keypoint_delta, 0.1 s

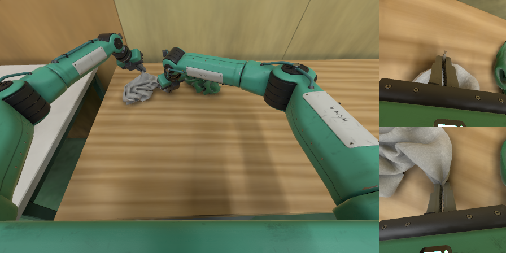R -97 518 621, -22 91 35, 84 -1 55, 4. L -234 487 737, 34 83 44, 93 -36 -5, 4. Base. Head 0 52. Camera 1336, 0 79 61, 100 0 0

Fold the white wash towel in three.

R514477496503498505495498500 L497477490497502498506500496 E500500
